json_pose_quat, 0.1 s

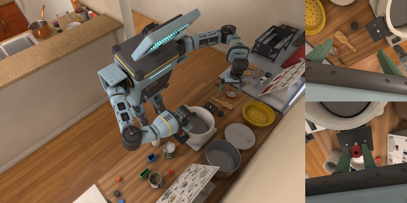R 402 -75 192, 0 0 -100, 100 4 0, 27. L 439 322 310, 0 -1 -100, -71 -71 0, 105. Base. Camera 737 -514 1209, -50 36 -79, 65 75 -7
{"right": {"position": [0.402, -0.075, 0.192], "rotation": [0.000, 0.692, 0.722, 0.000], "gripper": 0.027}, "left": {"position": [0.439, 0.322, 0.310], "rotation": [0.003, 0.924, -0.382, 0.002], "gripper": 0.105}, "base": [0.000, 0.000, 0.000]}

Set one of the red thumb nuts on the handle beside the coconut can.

{"right": {"position": [0.402, -0.075, 0.173], "gripper": 0.000}}
